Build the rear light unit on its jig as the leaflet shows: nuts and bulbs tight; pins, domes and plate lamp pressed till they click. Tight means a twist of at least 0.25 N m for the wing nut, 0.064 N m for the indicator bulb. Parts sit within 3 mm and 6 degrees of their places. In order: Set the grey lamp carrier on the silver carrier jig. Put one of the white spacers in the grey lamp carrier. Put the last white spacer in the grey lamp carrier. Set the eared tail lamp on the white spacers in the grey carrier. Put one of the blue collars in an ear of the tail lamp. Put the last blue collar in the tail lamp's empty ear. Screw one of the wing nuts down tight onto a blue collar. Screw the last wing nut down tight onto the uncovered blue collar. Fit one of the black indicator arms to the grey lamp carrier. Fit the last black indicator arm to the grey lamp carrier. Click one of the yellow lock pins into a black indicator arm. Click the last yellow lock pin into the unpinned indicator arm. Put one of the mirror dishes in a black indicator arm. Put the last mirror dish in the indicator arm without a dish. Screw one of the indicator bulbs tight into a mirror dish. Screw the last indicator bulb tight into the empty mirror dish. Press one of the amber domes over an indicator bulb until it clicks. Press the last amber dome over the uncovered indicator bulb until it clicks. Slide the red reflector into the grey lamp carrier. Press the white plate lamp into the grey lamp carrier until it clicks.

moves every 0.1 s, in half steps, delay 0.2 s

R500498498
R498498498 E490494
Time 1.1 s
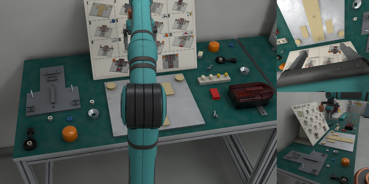C543 R504704535500600500403500478110

E466480
E432461
E399442
E379431
E375428
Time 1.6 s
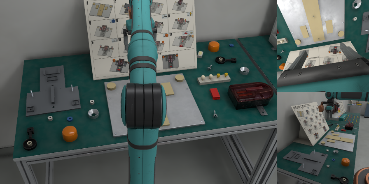C543 R504704535500600500403500478110

E389436
E419453
hold
hold
hold
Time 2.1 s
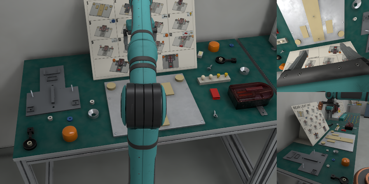C543 R504704535500600500403500478110

hold
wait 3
E506502
E527507
E559514
E593521
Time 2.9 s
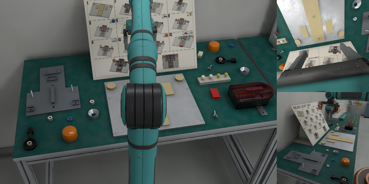C543 R504704535500600500403500478110

E620526
E633529
E630529
E611525
E579518
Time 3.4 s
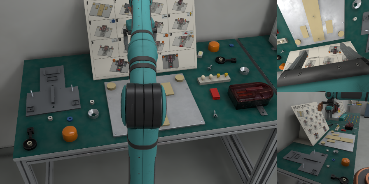C543 R504704535500600500403500478110

hold
hold
hold
hold
hold
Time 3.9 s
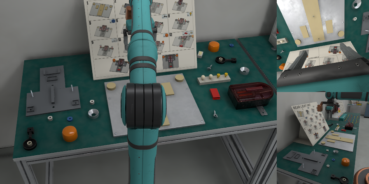C543 R504704535500600500403500478110

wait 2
E499507
E494530
E488561
E483588
E481597
E483584
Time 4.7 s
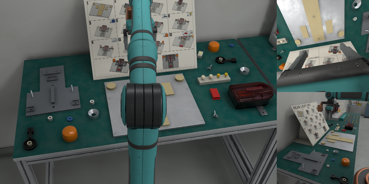C543 R504704535500600500403500478110

E489554
hold
hold
hold
hold
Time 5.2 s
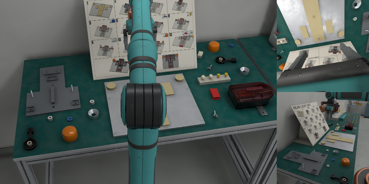C543 R504704535500600500403500478110

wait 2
R477496495
R450496493
R414506489
R389520485500500500460
R371538483500500500460
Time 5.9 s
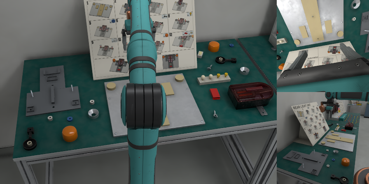C543 R501704535500600500403500478110

R364552483500500500460
R364560483500500500460
R367566482502500502472
R367568482502500502500
R367570482
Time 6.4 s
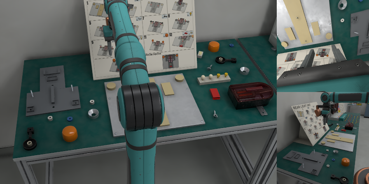C543 R478711532501600500403501478047

R366570484
R366570484
R366566484
R367564482
R367566482
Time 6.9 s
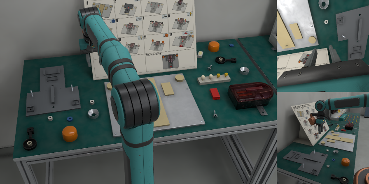C543 R451725529501600500403501478040

R366564484
R364564483
R366562484
R373558483
R386552486
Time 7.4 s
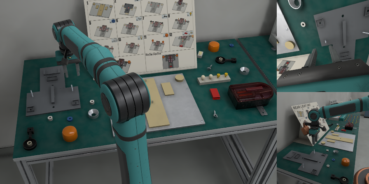C543 R425738526501600500403501478040

R410540490
R434530491
R463516493
hold
R494500499
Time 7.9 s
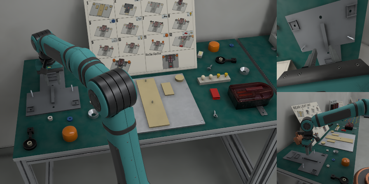C543 R404748524501600500403501478040

hold
hold
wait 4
R505494497
hold
hold
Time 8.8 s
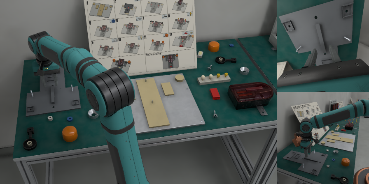C543 R401749524500600500403500478040

hold
hold
R502512500
R502530500
R502546500
R500552500
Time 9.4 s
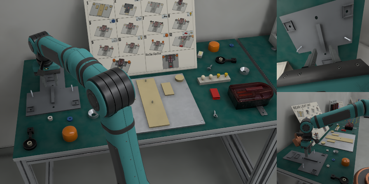C543 R401750524500600500403500478040

R500546500500502500500
R502536498
R502522498
R502510498
hold
